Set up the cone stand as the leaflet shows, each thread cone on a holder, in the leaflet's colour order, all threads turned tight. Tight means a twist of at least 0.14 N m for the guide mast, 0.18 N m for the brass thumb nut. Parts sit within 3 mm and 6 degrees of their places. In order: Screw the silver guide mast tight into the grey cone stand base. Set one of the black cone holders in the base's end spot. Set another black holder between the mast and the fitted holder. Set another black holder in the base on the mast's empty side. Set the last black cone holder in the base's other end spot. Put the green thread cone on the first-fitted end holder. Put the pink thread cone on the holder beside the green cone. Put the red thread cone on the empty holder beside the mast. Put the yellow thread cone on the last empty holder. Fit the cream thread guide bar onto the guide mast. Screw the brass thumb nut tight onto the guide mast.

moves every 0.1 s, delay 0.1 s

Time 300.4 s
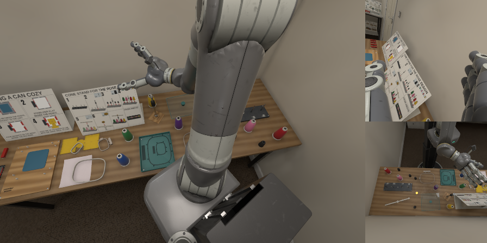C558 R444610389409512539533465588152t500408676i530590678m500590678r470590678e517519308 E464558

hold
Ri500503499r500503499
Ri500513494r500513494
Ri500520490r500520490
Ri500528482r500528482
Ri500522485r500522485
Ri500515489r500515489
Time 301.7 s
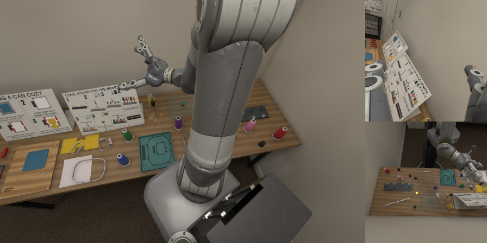C558 R444611390409516538532466589144t500415677i530625657m500582679r470625657e516519307 E464558

R503516508493499488500t500509499m500490499
R503519509492499485500t500508499m500489499
R503520510492499483500t500507500m500489500
R504520510492499483500t500507500m500488500
R504520510493499483500t500507500m500488500
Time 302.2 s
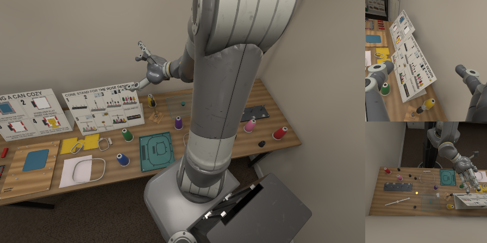C558 R446622394416545531520473594116t500426676i530625657m500566678r470625657e515519306 E464558

R503520510493499482500t500508500m500488500
R502520510493499482500t500508500m500488500
R502520510494499482500t500508500m500488500
R503520510494499482500t500509500m500488500
R503520510494500482500t500509500m500488500
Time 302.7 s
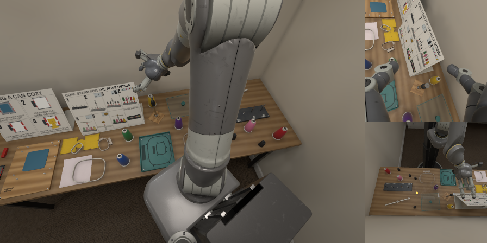C558 R448633399433571522511479597090t500436676i530625657m500549678r470625657e512520312 E464558

R502521510494500482500t500510500m500488500
R501521510495499482500t500510500m500489500
R501521510495499482500t500510500m500495500
R502522509495499481500t500511500m500496500
R502522510496499481500t500511500
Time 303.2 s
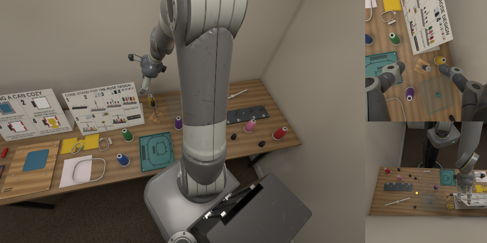C558 R450646405460591513503488599063t500449676i530625657m500535678r470625657e503525322 E464558

R501522510497499481500t500512500
R501522509497499481500t500501500m500498500
R502523507497499483500t500507498i500497502m500488497r500497502
R502524506497499485500t500505499i500499500m500501500r500499500
R501523504498499489500t500509498i500498501m500491498r500498501
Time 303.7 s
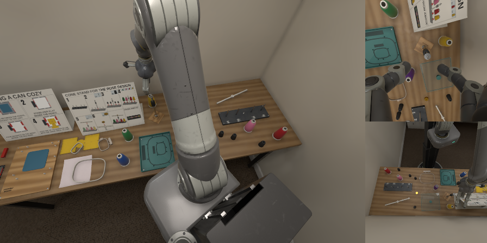C558 R452660411495600505498495600044t500461675i530622659m500527677r470622659e487534333 E464558

R500522502t500516497i500495504m500483495r500495504
R500516500500500498500t500502501i500502499m500504501r500502499
Rm500510502
Rt500494502
R500500499
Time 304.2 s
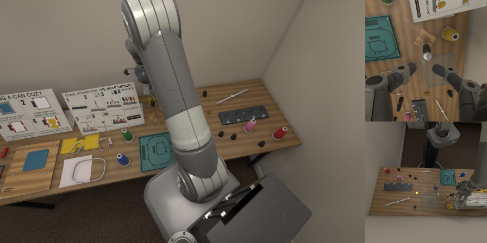C558 R452667411500600504497496600040t500467676i530624657m500530677r470624657e483538336 E464558

hold
R500506500
R500514500
R500523501
R500530502t500501500
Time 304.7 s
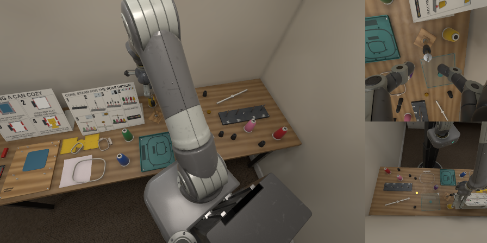C558 R452671412500600504497496600045t500465676i530625657m500533678r470625657e482541339 E464558

R500534501m500499500
R499534501t500508498i500498502m500488497r500498502
R499534501t500504500i500500499m500496500r500500499
R500533501t500508498i500499501m500490498r500499501
R500528501t500517495i500496503m500478493r500496503
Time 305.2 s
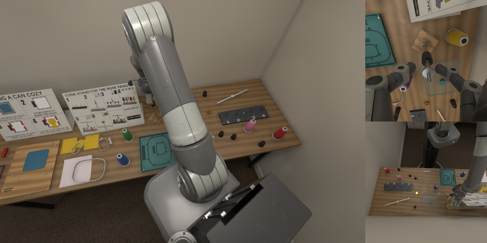C558 R451692412500600504497496600034t500470675i530622659m500526677r470622659e478551347 E464558

R500521501t500499500i500504496m500502501r500504496
R500512500t500496502i500503497m500508503r500503497
Rt500493503m500511504
R500501500
Rt500498500m500502500
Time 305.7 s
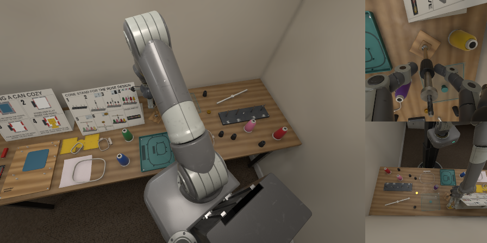C558 R451698412500600504497496600037t500469676i530624657m500529679r470624657e477554350 E464558

hold
hold
Rt500505500m500495500
hold
Rm500495500
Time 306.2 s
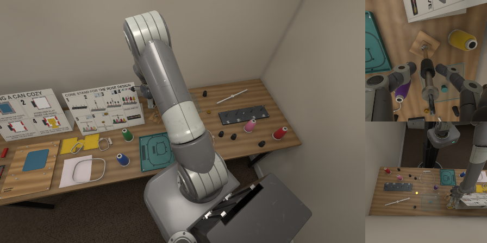C558 R451698413500600505497495600034t500470676i530624657m500528678r470624657e477554350 E464558

Rt500505500m500495500
Rt500505500m500495500
Rt500505500m500495500
Rt500502500m500499500
Rt500509497i500497502m500485495r500497502
